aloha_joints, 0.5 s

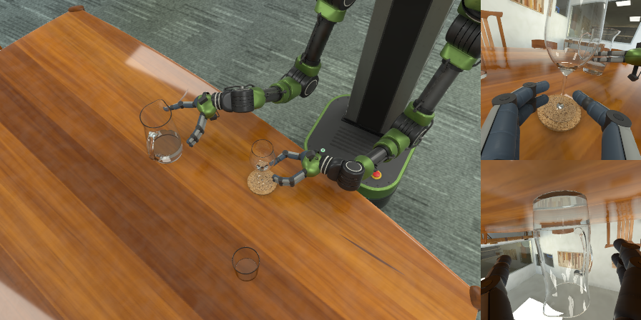R joints 15 16 108 -58 -67 -54, 672 -497 847, 86 -44 -26, 45 89 0, 126, tips 0 -84 140, 12 83 141, -12 83 141. L joints -16 21 90 81 -77 28, 652 -134 823, 63 -76 -12, -77 -64 4, 35, tips 0 27 145, 12 -26 147, -12 -26 146. Torso joints 358. Camera 1304 181 2092, -43 -29 -86, -51 86 -4
[-0.278, 0.362, 1.572, 1.405, -1.344, 0.495, 0.28, 0.000, 0.027, 0.145, 0.012, -0.026, 0.147, -0.012, -0.026, 0.146, 0.261, 0.275, 1.880, -1.011, -1.176, -0.937, 1.00, 0.000, -0.084, 0.140, 0.012, 0.083, 0.141, -0.012, 0.083, 0.141, 0.358]

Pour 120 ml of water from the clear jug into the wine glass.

[-0.060, 0.499, 1.357, 1.618, -1.668, 0.290, 0.28, 0.000, 0.027, 0.145, 0.012, -0.026, 0.146, -0.012, -0.026, 0.146, 0.277, 0.387, 1.661, -1.042, -1.109, -0.844, 1.00, 0.000, -0.084, 0.140, 0.012, 0.083, 0.141, -0.012, 0.083, 0.142, 0.358]
